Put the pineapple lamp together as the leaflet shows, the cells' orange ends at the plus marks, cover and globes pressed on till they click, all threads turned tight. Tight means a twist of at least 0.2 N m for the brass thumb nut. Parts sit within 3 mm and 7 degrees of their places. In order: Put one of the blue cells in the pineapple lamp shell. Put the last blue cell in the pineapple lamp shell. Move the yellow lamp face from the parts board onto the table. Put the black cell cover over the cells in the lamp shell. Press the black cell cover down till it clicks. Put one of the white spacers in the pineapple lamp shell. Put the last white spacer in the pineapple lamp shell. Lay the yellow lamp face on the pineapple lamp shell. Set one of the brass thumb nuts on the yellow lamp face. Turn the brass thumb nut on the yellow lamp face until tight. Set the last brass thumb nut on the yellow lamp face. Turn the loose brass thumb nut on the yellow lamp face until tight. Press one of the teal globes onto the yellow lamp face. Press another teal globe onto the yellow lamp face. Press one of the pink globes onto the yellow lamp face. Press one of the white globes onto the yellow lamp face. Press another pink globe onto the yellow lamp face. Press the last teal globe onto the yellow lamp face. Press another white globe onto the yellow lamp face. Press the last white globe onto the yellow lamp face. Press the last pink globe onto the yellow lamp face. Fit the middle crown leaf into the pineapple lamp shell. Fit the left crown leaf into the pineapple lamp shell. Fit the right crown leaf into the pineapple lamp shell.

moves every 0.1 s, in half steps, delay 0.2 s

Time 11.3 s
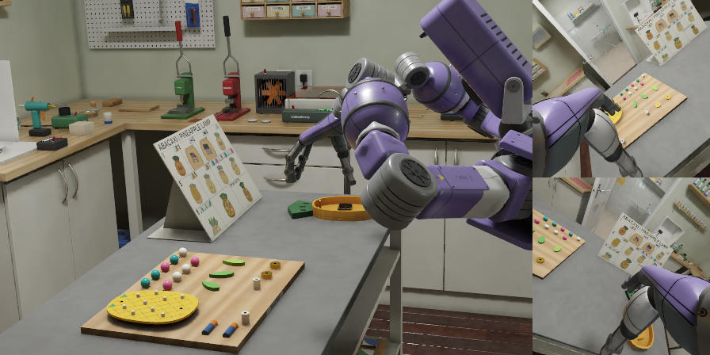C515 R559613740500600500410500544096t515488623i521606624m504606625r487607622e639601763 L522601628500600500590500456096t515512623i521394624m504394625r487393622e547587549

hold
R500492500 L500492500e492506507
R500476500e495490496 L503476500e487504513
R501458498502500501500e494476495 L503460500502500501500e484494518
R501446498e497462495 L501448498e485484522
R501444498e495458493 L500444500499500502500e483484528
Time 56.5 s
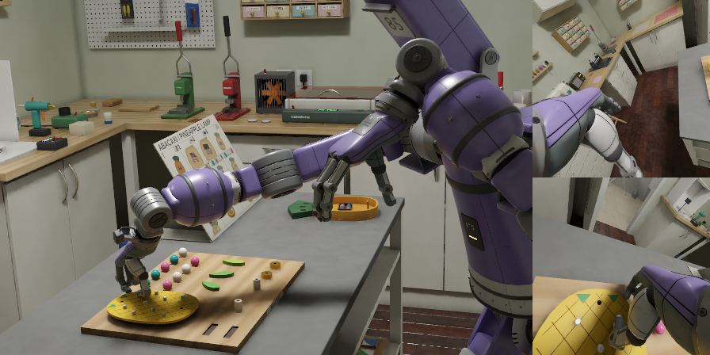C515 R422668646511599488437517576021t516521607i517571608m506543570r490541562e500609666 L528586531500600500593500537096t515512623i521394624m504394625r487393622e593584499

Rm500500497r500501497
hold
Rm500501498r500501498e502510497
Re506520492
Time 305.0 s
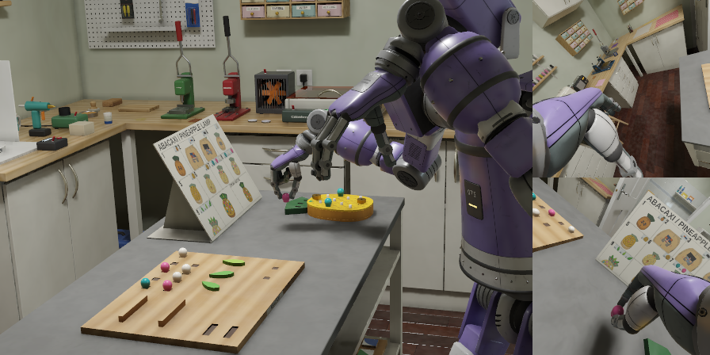C515 R508650770500600499402500518007t515531624i515561625m506545563r490542556e587622724 L528570531500600500593500537096t515512623i521394624m504394625r487393622e592573504

R577512596501498498500
R568520584
R555530569
R537536544
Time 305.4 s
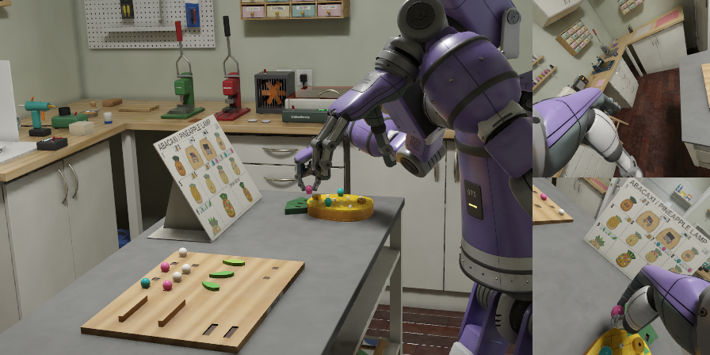C515 R525651790500600499401500517007t515531624i515561625m506545563r490542556e590616729 L528570531500600500593500537096t515512623i521394624m504394625r487393622e592573504

R518530522
R507516508
hold
hold
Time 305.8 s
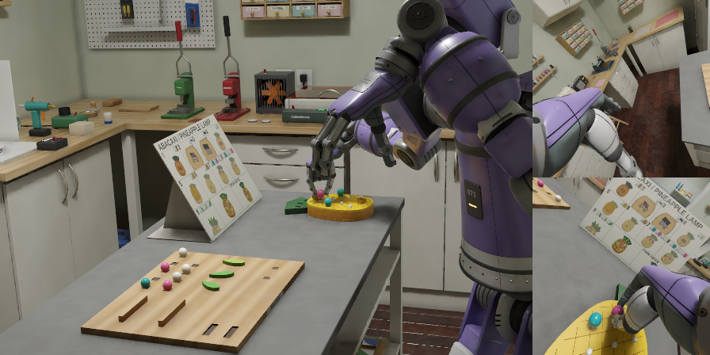C515 R532658798500600499401500517007t515531624i515561625m506545563r490542556e588612733 L528570531500600500593500537096t515512623i521394624m504394625r487393622e592573504

hold
R500504500502500501500
R499508502502500504500
R499510502502500507500
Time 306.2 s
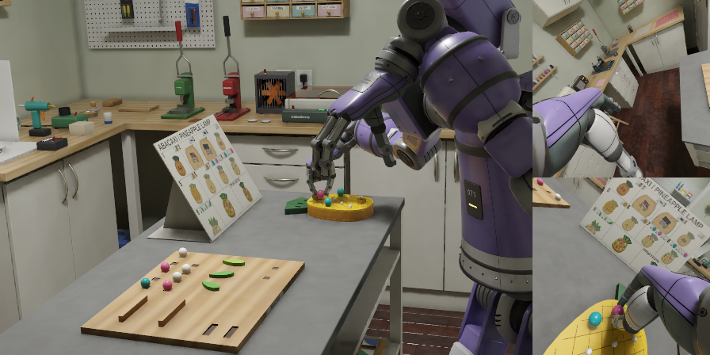C515 R531658799500600500401500517007t515531624i515561625m506545563r490542556e588612732 L528570531500600500593500537096t515512623i521394624m504394625r487393622e592573504

R502510501
R502510501
R500508500
R498508499
